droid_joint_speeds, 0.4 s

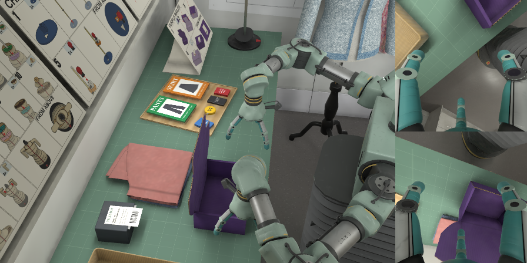R joints 102 19 -87 95 -118 118 127, 482 -41 200, 0 0 -100, 0 100 0, 142, tips 0 -82 147, 71 41 147, -71 41 147. L joints 97 71 -74 121 -129 139 -91, 372 367 212, 0 0 -100, 0 -100 0, 142, tips 0 82 147, 71 -41 147, -71 -41 147. Torso joints 255. Base. Camera 177 1133 1286, 30 -68 -67, -92 -38 -2

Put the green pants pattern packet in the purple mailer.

[0.00, -0.01, 0.00, -0.01, 0.00, 0.00, 0.00, 0.00, 0.000, 0.000, 0.000, 0.000, 0.000, 0.000, 0.000, 0.000, 0.000, -0.01, 0.00, 0.00, 0.00, 0.00, -0.01, 0.00, 0.00, 0.000, 0.000, 0.000, 0.000, 0.000, 0.000, 0.000, 0.000, 0.000, 0.000, 0.056, -0.186, 0.518]
